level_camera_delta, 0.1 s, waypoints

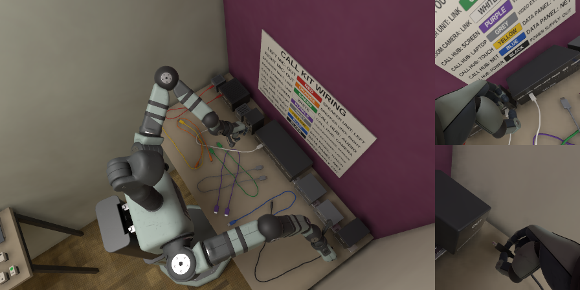R 367 1376 101, 23 96 14, 49 1 -87, 2, tips 15 28 90, 16 47 91, 6 38 53, -8 36 47. L 5 1206 590, 15 98 -14, -73 1 -68, 10, tips 14 -23 91, 15 -55 92, 6 -37 62, -9 -34 55. Base. Camera 1411, -8 91 42, 100 9 0

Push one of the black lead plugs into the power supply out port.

R511500507500499499499t501507497i501493496m500500500r500500500 L500500500500500500501t500500500i500500500m500500499r500500500 B500500499
